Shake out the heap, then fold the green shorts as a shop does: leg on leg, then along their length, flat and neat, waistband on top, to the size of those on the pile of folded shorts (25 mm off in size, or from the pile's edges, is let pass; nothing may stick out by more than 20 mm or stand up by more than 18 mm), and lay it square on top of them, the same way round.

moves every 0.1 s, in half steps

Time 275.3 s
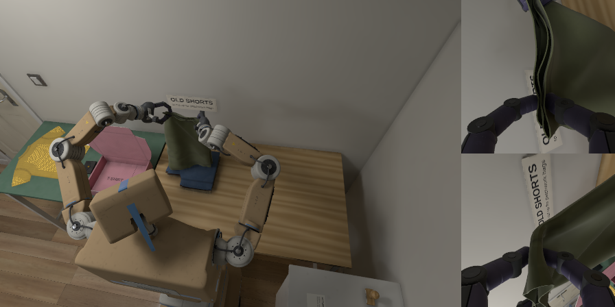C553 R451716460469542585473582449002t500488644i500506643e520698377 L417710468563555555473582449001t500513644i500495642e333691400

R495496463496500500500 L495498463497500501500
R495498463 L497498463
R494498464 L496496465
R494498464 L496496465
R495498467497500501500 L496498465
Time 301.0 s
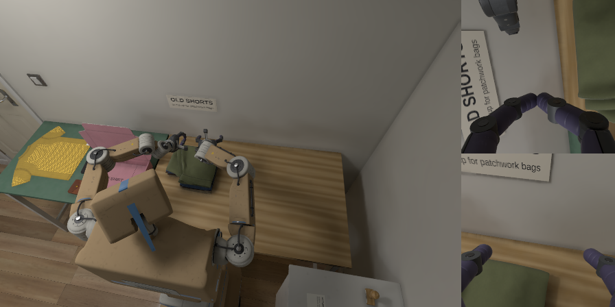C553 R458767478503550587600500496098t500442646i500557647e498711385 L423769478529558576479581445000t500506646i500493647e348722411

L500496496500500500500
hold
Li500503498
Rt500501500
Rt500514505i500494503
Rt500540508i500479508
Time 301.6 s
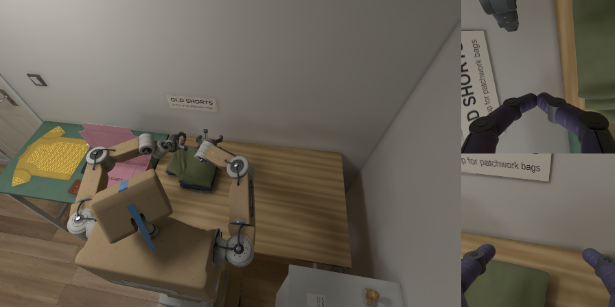C553 R458767478503550587600500496088t500450649i500555648e498711385 L422769478529559576479581445000t500506646i500492646e348722411

Rt500564501i500463509
Rt500576484i500457505
Rt500559478i500472502
Ri500487500
Rt500516490i500487499
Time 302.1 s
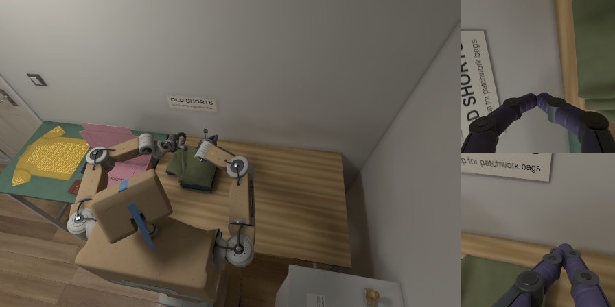C553 R458767478503550587600500496000t500522644i500532658e498711385 L422769478529559576479581445000t500506646i500492646e348722411

Rt500511491i500455488
Rt500502494i500417433
Rt500494492i500436380
Rt500494489i500468368
Rt500498489i500478370
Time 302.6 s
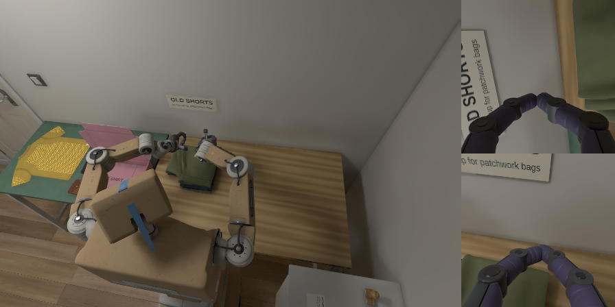C553 R458767478503550587600500496000t500495645i500502651e498711385 L422769478529559576479581445000t500506646i500492646e348722411

Rt500505489i500487372
Rt500509490
Rt500506495i500496376
Rt500510495 B501500500
Rt500511495i500501379 B506499504
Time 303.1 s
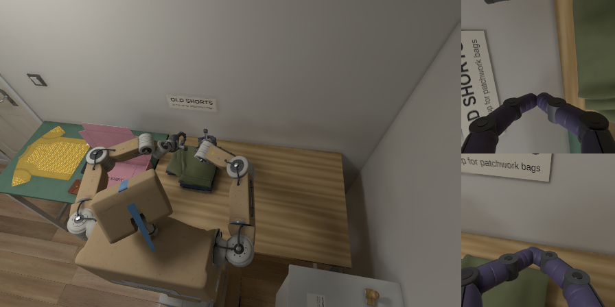C553 R458766478503550587600500496000t500488638i500493645e498711385 L422769478529558576479581445000t500506646i500492646e348722411

Ri500502380 L501498498 B513498509
Rt500511495i500503380 B519498513
B518498513
Rt500512496i500504381 B512498508
hold
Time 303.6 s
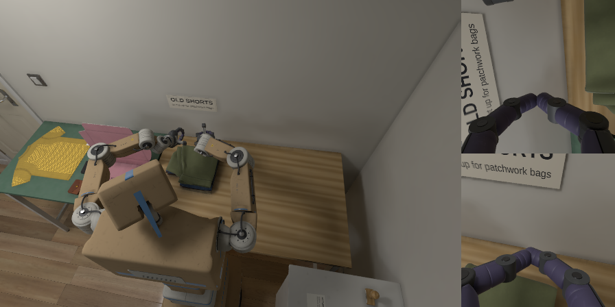C553 R455767487500550586600500500000t500486636i500491644e498711395 L419769486526559577481581444000t500506646i500492646e347722415

hold
hold
hold
hold
R503500499 L501500498e503514499
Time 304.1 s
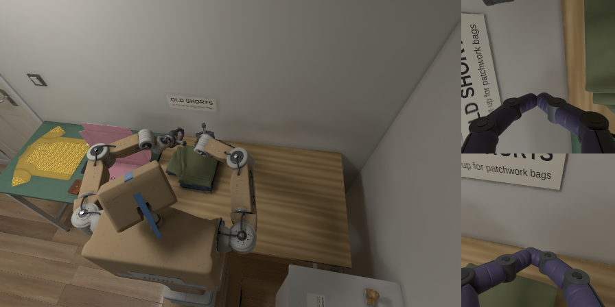C553 R455767487500550587600500500000t500486636i500491644e498711395 L419769485526559577481581444000t500506646i500492646e347722415

R502508495e497514501 L500508496e500542500
R501522494e496526500 L500522496e501570498
R500536496e495540502 L502536496e503586497
R501546498e497546503 L501546498e504590495
R502550496e497548503 L501550498e502586495
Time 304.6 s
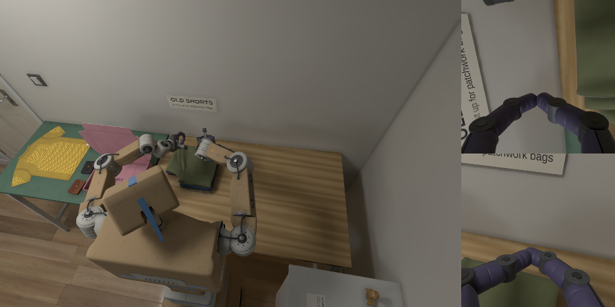C553 R455776486500550587600500500000t500486636i500491644e498718396 L419779485526559577481581444000t500506646i500492646e347740415

R502544496e497544503 L502544496e504574495
R502534496e497540501 L502534496e505562498
R502534496e497542501 L502534496e505560498
R502538496e499542502 L502536496e505562498
R503538497e498542504 L502538496e505562498
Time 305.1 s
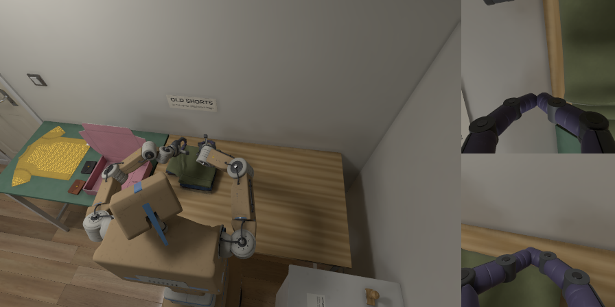C553 R455789486500550587600500500000t500486636i500491644e498731396 L419791485526559577481581444000t500506646i500492646e348761414

R503540497e498544504 L502540496e506566496
R502536496e498542504 L500536496e506562496
R502532496e498540504 L500532496e507556499
R502536496e498544504 L502536496e510566498
R501538498e498544504 L502538496e513572495
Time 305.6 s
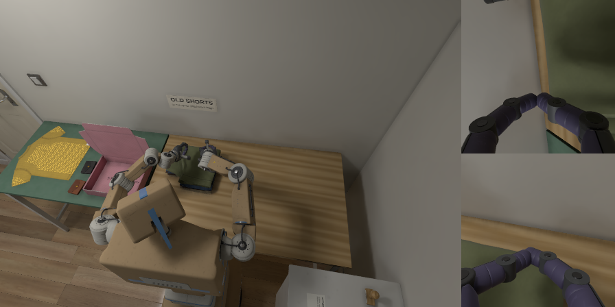C553 R455799486500550587600500500000t500486636i500491644e498740397 L419801485526559577481581444000t500506646i500492646e350775413

R501530498e498538504 L501530498e515568496
R500516496e499526502 L501514498e518556495
L502502496e516534494
Le506512496
hold
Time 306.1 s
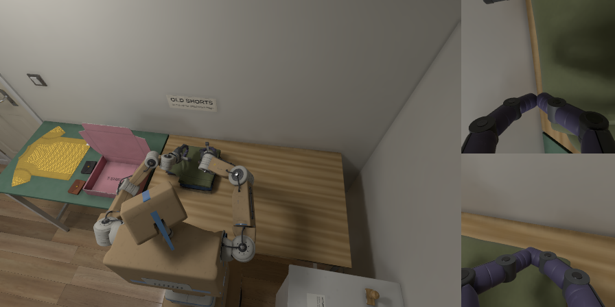C553 R455802486500550587600500500000t500486636i500491644e498745397 L419804485526558577481581445000t500506646i500492646e353787411

hold
hold
R506500501 L505500504
R511502505 L509500513
R516504509 L515500520
